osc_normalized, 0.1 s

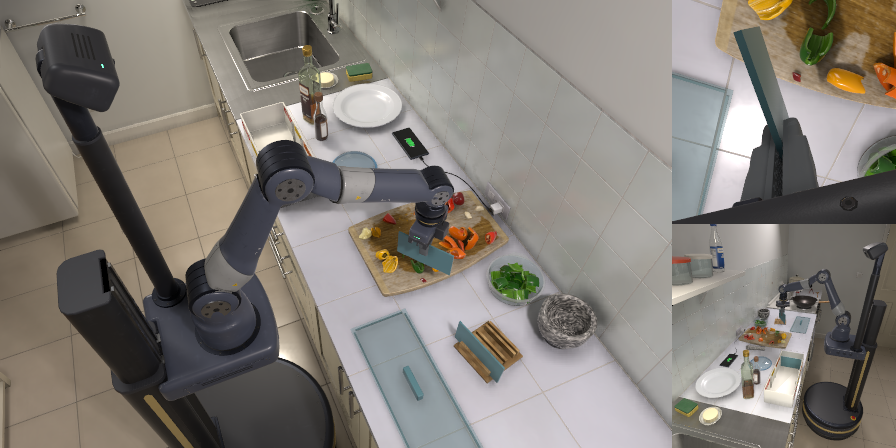R 571 -56 183, 1 0 -100, 81 58 1, 3. Base. Camera 117 -714 1226, 21 60 -77, 93 -37 -4

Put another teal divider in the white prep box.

[-0.052, 0.167, -0.011, -0.005, -0.003, 0.067, 1.00, 0.000, 0.000, 0.000]
